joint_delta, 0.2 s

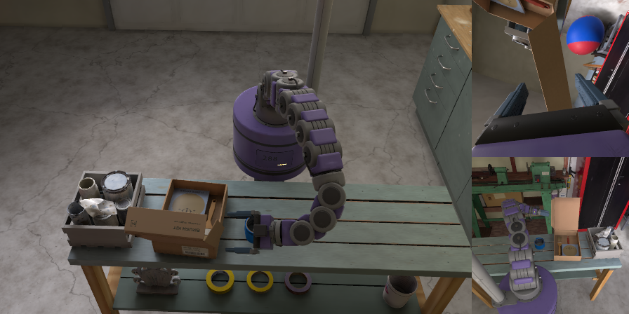R joints -4 24 -7 13 119 -34 -81, 637 -151 227, -13 -97 -22, 88 -2 -47, 94. Torso joints 191. Base. Camera 1392 -114 1288, -71 -2 -70, -3 100 0

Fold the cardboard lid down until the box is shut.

R515498509509481511515501 B500500500
